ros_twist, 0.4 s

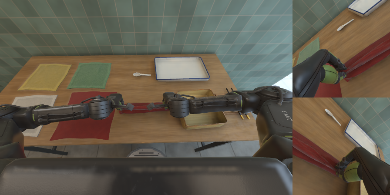R 377 -110 51, 1 -5 -100, 100 1 1, 0, tips 15 38 125, 24 48 125, 7 50 126, -10 43 56, -22 42 51. L 366 139 56, 0 -5 -100, -100 -1 0, 0, tips 15 -40 125, 24 -50 125, 6 -50 125, -10 -43 56, -22 -42 51. Base. Head 0 57. Camera 92 0 585, 54 0 -84, 0 -100 0

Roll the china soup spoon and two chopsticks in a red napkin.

right_twist: {linear: {x: -0.022, y: -0.001, z: -0.017}, angular: {x: 0.00, y: 0.00, z: 0.00}}
right_gripper: {position: 0.000}
right_thumb: {thumb_x: 0.000, thumb_y: 0.000, thumb_z: 0.000}
right_index: {index_x: 0.000, index_y: 0.000, index_z: 0.000}
right_middle: {middle_x: 0.000, middle_y: 0.000, middle_z: 0.000}
right_ring: {ring_x: 0.000, ring_y: 0.000, ring_z: 0.000}
right_little: {little_x: 0.000, little_y: 0.000, little_z: 0.000}
left_twist: {linear: {x: -0.021, y: 0.000, z: -0.022}, angular: {x: 0.00, y: 0.00, z: 0.00}}
left_gripper: {position: 0.000}
left_thumb: {thumb_x: 0.000, thumb_y: 0.000, thumb_z: 0.000}
left_index: {index_x: 0.000, index_y: 0.000, index_z: 0.000}
left_middle: {middle_x: 0.000, middle_y: 0.000, middle_z: 0.000}
left_ring: {ring_x: 0.000, ring_y: 0.000, ring_z: 0.000}
left_little: {little_x: 0.000, little_y: 0.000, little_z: 0.000}
cmd_vel: {linear: {x: 0.000, y: 0.000}, angular: {z: 0.000}}
head: {pan: 0.00, tilt: 0.00}
